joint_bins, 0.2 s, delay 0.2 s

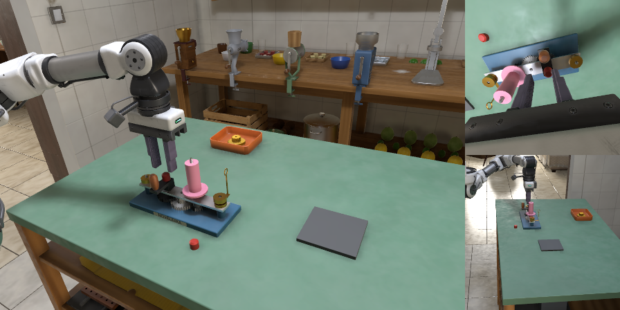R joints -45 105 69 125 66 98 105, 574 -131 115, 1 0 -100, 17 98 1, 32. Torso joints 568. Base. Camera 51 -495 458, 82 33 -47, 34 -94 -6

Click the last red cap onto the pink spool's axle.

145 130 138 140 132 115 104 74 128 128 128 128
